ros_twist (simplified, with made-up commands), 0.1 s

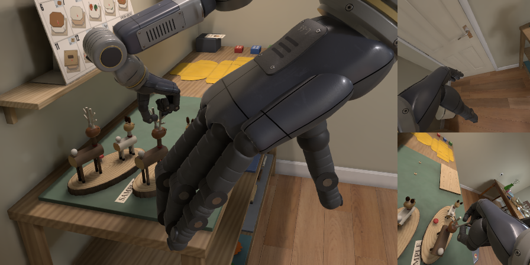R 535 -201 182, -5 -6 -100, -68 -73 8, 3, tips 17 33 106, 18 58 108, 6 44 68, -10 41 60, -22 40 55. L 374 380 385, 0 0 -100, -99 -17 0, 96, tips 15 12 123, 21 -106 124, 4 -106 125, -13 -107 122, -28 -104 102. Base. Camera 401 617 565, 5 -89 -45, -100 -4 -3

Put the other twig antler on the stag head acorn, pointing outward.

right_twist: {linear: {x: 0.000, y: 0.000, z: 0.000}, angular: {x: 0.00, y: 0.00, z: 0.00}}
right_gripper: {position: 0.006}
right_thumb: {thumb_x: 0.000, thumb_y: 0.000, thumb_z: 0.000}
right_index: {index_x: 0.000, index_y: 0.000, index_z: 0.000}
right_middle: {middle_x: 0.000, middle_y: 0.000, middle_z: 0.009}
right_ring: {ring_x: 0.000, ring_y: 0.000, ring_z: 0.000}
right_little: {little_x: 0.008, little_y: -0.001, little_z: 0.015}
left_twist: {linear: {x: 0.000, y: 0.000, z: 0.000}, angular: {x: 0.00, y: 0.00, z: 0.00}}
left_gripper: {position: 0.096}
left_thumb: {thumb_x: 0.000, thumb_y: 0.000, thumb_z: 0.000}
left_index: {index_x: 0.000, index_y: 0.000, index_z: 0.000}
left_middle: {middle_x: 0.000, middle_y: 0.000, middle_z: 0.000}
left_ring: {ring_x: 0.000, ring_y: 0.000, ring_z: 0.000}
left_little: {little_x: 0.000, little_y: 0.000, little_z: 0.000}
cmd_vel: {linear: {x: 0.000, y: 0.000}, angular: {z: 0.00}}
